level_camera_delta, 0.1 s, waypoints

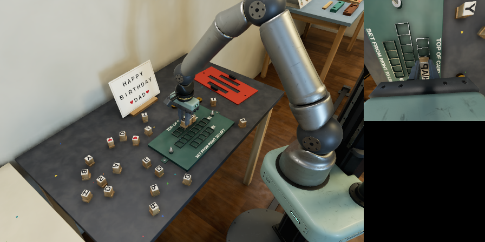R 9 744 815, 0 100 0, -78 0 63, 21. Base. Camera 786, 0 68 74, 100 0 0

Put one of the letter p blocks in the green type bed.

R500505499500501500479 B500500500
